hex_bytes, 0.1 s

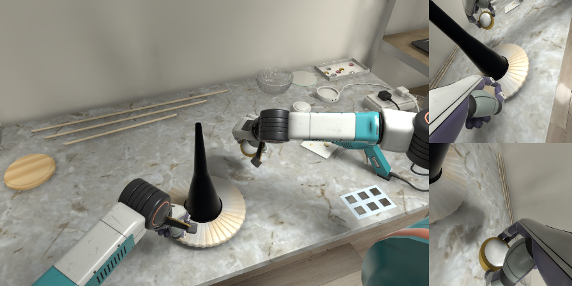R 103 636 692, 31 87 39, -78 0 63, 64, tips 15 7 122, 24 87 123, 6 85 123, -8 28 65, -17 31 56. L -103 673 391, -6 97 -25, -23 -26 -94, 0, tips 33 -78 94, 29 -110 116, 5 -29 74, -8 -26 69, -19 -29 64. Camera 740, -1 67 74, 100 1 0

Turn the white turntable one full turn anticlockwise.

8048037FE7FF8007FE79B8008008008008008008008008008008008008008008007197867D48027D88B0FE8800800800800800800800800800800800800800800800
